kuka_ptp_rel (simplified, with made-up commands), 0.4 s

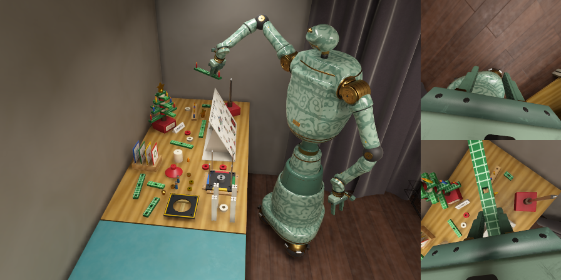R joints -7 129 -20 102 -98 60 73, 376 -612 1164, 13 -40 -91, -96 -27 -1, 28. L joints -6 37 -73 66 13 -46 -2, 26 339 580, -5 19 -98, 100 2 -4, 54. Torso joints 437. Base. Camera 1278 1122 1954, -38 -74 -56, -89 45 0

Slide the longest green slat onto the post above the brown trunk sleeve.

R: PTP_REL {A1 -0.13, A2 -0.05, A3 0.09, A4 -0.14, A5 0.03, A6 0.01, A7 -0.08}
R: GRIP(0.2)
L: PTP_REL {A1 0.02, A2 0.00, A3 0.00, A4 0.04, A5 0.07, A6 -0.08, A7 -0.02}
SET_base({forward -1.6, left 26.5, turn_left -9.70})
